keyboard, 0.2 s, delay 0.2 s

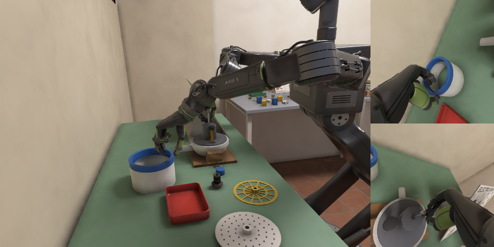R 69 310 1009, -1 100 -1, -83 0 56, 17, tips 14 30 124, 24 62 125, 6 62 125, -10 41 57, -21 40 51. L -76 329 744, -16 97 -19, 89 7 -44, 34, tips 15 -22 124, 24 -71 125, 7 -72 125, -10 -40 66, -21 -39 60. Base. Camera 457, -2 31 95, 100 7 0

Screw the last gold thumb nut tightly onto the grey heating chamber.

R> r1 e1 x15 ring 0 2 -1 little -1 2 0 L> x1
